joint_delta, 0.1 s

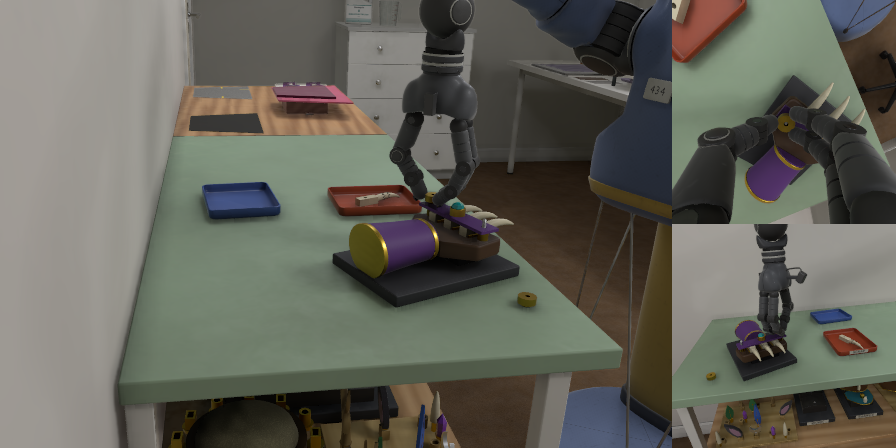R joints 123 21 -115 106 -69 25 51, 720 -26 922, 0 0 -100, -54 84 0, 13, tips 0 -19 176, 15 16 178, -15 17 178. Torso joints 513. Camera 1366 750 1225, -49 -80 -34, -86 51 3

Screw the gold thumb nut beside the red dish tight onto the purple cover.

R483507523499477490746487t500509497i500495498m500494498
